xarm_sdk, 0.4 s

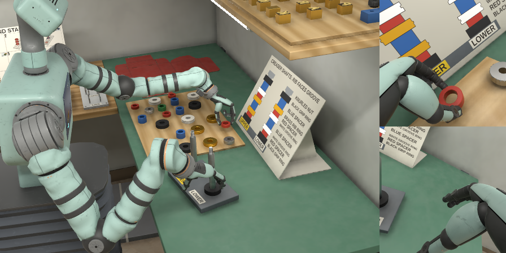R 440 -220 967, 0 34 -94, 100 0 0, 81, tips 13 -10 103, 18 89 104, 3 90 105. L 621 328 846, -4 -37 -93, -100 10 0, 20, tips 13 -15 104, 13 -58 105, 5 -36 57. Base. Camera 293 -1304 1765, 10 87 -49, 99 -15 -6
right.set_servo_cartesian([440.5, -220.1, 966.8, -179.9, -20.2, 89.7])
right.set_gripper_position(850)
right.move_thumb(12.6, -10.3, 103.3)
right.move_index(17.8, 89.0, 104.3)
right.move_middle(3.4, 89.6, 105.3)
left.set_servo_cartesian([621.0, 327.6, 845.6, 179.9, -21.7, -95.5])
left.set_gripper_position(207)
left.move_thumb(13.1, -14.9, 104.4)
left.move_index(12.6, -57.8, 105.2)
left.move_middle(5.2, -36.4, 57.5)
base.move(0.0, 0.0, 0.0)

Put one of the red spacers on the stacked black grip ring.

right.set_servo_cartesian([440.4, -220.2, 966.9, -179.9, -20.2, 89.7])
left.set_servo_cartesian([611.6, 262.4, 895.2, 180.0, -22.1, -91.4])
left.set_gripper_position(49)
left.move_thumb(13.7, -28.1, 102.2)
left.move_index(14.4, -45.4, 101.8)
left.move_middle(5.2, -36.4, 54.9)
